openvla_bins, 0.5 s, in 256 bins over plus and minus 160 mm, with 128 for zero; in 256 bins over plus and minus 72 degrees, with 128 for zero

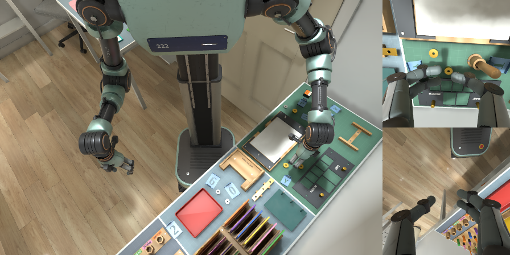R -268 161 939, 10 49 87, 99 0 -11, 41, tips 0 -30 145, 12 28 147, -12 28 147. L 453 134 1031, 9 48 87, 74 -62 27, 16, tips 0 17 130, 12 -16 131, -12 -16 131. Base. Camera 1069, -10 -49 -87

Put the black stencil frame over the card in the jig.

128 128 128 128 128 128 84 128 128 128 128 128 128 128 128 128 203 174 122 128 128 128 31 128 128 128 128 128 128 128 128 128 128 128 128
